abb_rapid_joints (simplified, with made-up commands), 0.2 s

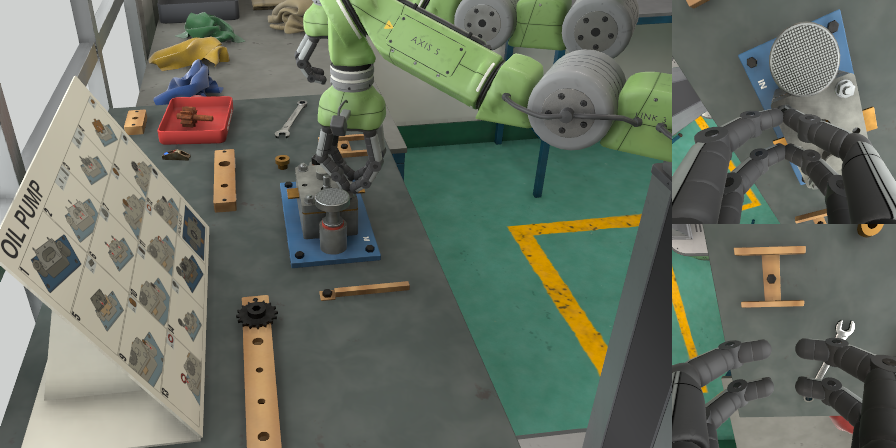R joints 33 -11 87 39 116 152 83, 445 -433 110, 0 0 -100, 100 1 0, 18, tips 18 -17 131, 18 17 130, -18 17 130, -18 -17 130. L joints -36 -3 83 30 55 -141 -112, 453 -78 93, 0 0 -100, 92 -39 0, 0, tips 19 6 145, 18 -8 145, -18 -4 145, -18 6 146. Torso joints 815. Base. Camera 584 834 606, -10 -84 -54, -99 12 -2
T_ROB_R: MoveAbsJ [32.8,-11.3,86.5,39.4,116.1,152.5,82.7], v10, fine, tool0;
T_ROB_R: g_MoveTo 18.0;
T_ROB_R: Set_thumb [18.2,-17.0,130.9];
T_ROB_R: Set_index [18.4,17.0,130.3];
T_ROB_R: Set_middle [-18.4,17.1,130.5];
T_ROB_R: Set_ring [-18.4,-17.0,130.5];
T_ROB_L: MoveAbsJ [-36.3,-3.5,82.8,30.1,54.6,-140.6,-111.9], v10, fine, tool0;
T_ROB_L: g_MoveTo 0.0;
T_ROB_L: Set_thumb [18.8,5.9,144.5];
T_ROB_L: Set_index [18.4,-8.3,144.7];
T_ROB_L: Set_middle [-18.4,-3.6,145.4];
T_ROB_L: Set_ring [-18.4,6.4,145.5];
Set_torso [815.1];
Set_base [0.0,0.0,0.0];

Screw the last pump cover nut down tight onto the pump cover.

T_ROB_R: MoveAbsJ [32.7,-11.2,86.5,39.4,116.1,152.4,82.8], v10, fine, tool0;
T_ROB_R: g_MoveTo 18.1;
T_ROB_R: Set_thumb [18.2,-17.3,130.8];
T_ROB_R: Set_index [18.4,16.5,130.4];
T_ROB_R: Set_middle [-18.4,16.6,130.7];
T_ROB_R: Set_ring [-18.4,-16.5,130.5];
T_ROB_L: MoveAbsJ [-36.2,-5.0,80.4,35.9,57.8,-144.9,-134.8], v150, fine, tool0;
T_ROB_L: Set_thumb [18.7,-10.0,135.6];
T_ROB_L: Set_index [18.4,16.9,129.7];
T_ROB_L: Set_middle [-18.4,24.4,127.4];
T_ROB_L: Set_ring [-18.4,-22.5,127.6];
Set_base [0.1,0.1,0.0];
